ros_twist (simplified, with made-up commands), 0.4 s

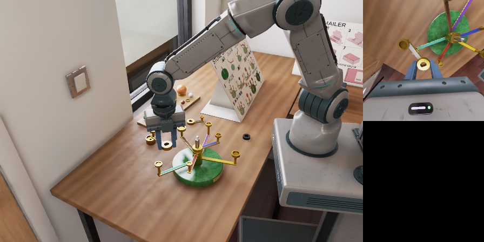R 520 156 177, 0 0 -100, -92 -38 -1, 33. Base. Camera 338 831 758, 16 -80 -58, -98 -17 -3

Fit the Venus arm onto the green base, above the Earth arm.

twist: {linear: {x: -0.163, y: -0.140, z: 0.017}, angular: {x: 0.01, y: 0.00, z: 1.03}}
gripper: {position: 0.000}
cmd_vel: {linear: {x: 0.000, y: 0.000}, angular: {z: 0.000}}
